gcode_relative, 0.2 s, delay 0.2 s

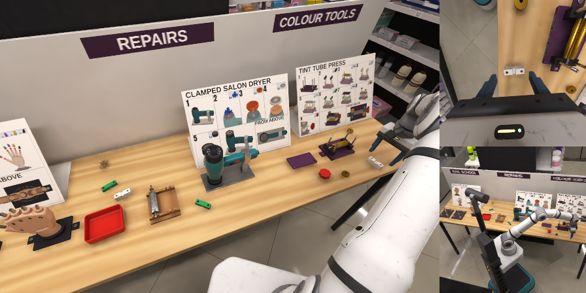R 646 -303 65, 0 0 -100, 71 70 0, 70. Base. Camera 1 170 669, 65 17 -74, 25 -97 0

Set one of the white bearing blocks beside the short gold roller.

G91 G1 X2.0 Y1.5 Z-15.5
